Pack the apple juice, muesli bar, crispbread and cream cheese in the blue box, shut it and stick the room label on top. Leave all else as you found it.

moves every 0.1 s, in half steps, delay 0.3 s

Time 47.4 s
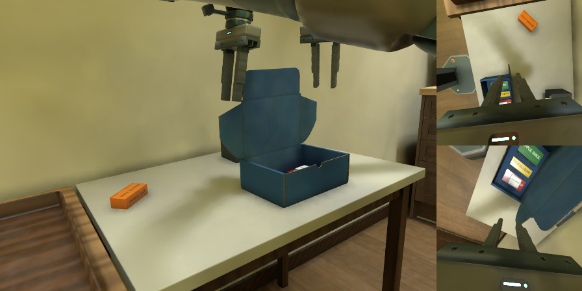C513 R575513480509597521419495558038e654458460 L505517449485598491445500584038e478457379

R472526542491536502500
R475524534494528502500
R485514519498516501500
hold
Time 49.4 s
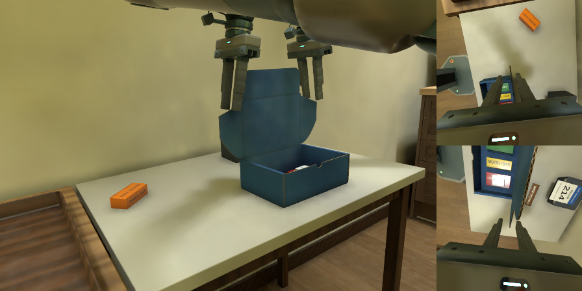C513 R571524491513599509445500584038e643461461 L504524447485598491445500584038e475460378

R502500496500500500478 L499500496500500500478
hold
hold
hold
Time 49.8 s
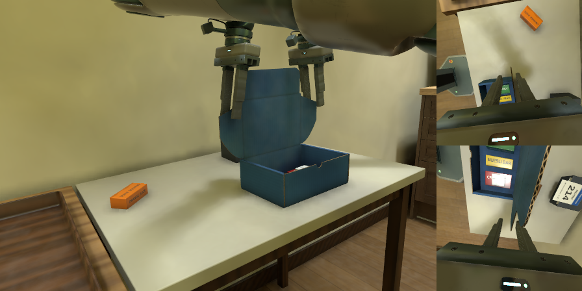C513 R571528490513599509445500584038e645464462 L504527446485598491445500584038e473462377

R498498497500500500484 L500498497500500500484
hold
R499498496500502500500
R501498494500506500500 L504498495500496500500
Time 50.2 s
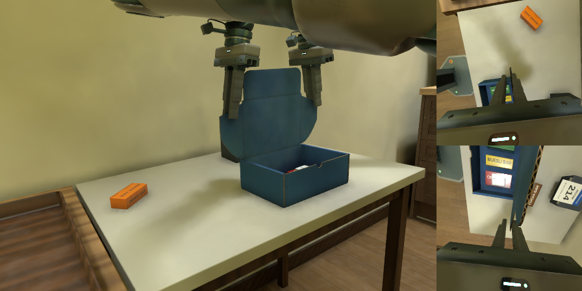C513 R571528490513599509445500584004e645464462 L504528446485598490445500584004e473463377

R503498490500512500500 L505498494500488500500
R505498486500524500500 L507498490500476500500
R507498482500534500500 L510498487499466498500
R507498480499542498500 L512498486499458498500e505500504
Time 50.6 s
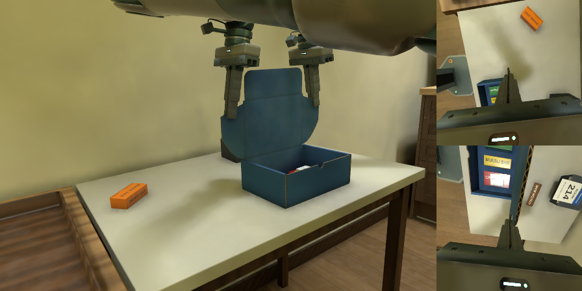C513 R571528490513599509447499585002e645464462 L504528446485598491444499583002e473463377

R507498477499546498500 L513498485499454498500e505500504
R506498475500548500500 L516498485500452500500e505500504
R505498474500548500500 L516498485500452500500e505500504
R502498473500548500500 L518498487500452500500
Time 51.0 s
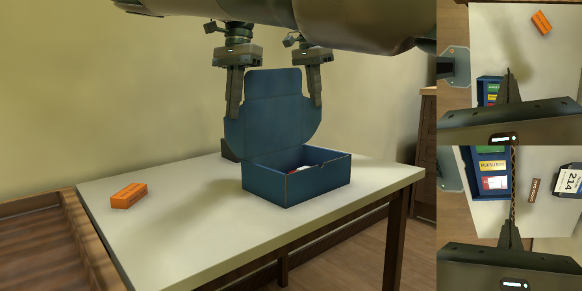C513 R573528488514599506464499593002e645464462 L505528444487598488429500571002e473463377

R502498473499548498500 L519498488499450498500
R499498473499550498500 L519498488499450498500
R498498474499550498500e492496499 L518498491499450498500
R495498474500550500500e492494499 L520498493500452500500
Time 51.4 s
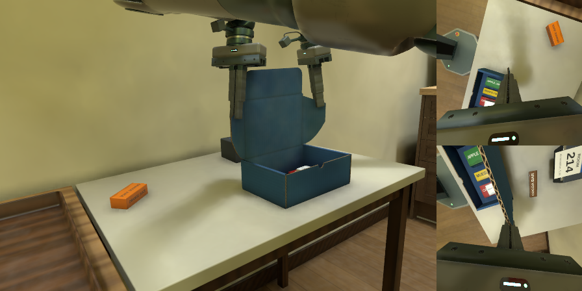C513 R574528484515599502491499600002e646464462 L507528443491598485413499549002e473462377

R495498474500548500500 L520498493500452500500
R493498475500548500500 L521498494500452500500
R492498476499548498500 L519498495500452500500
R489498476499548498500 L519498498500452500500e505498504
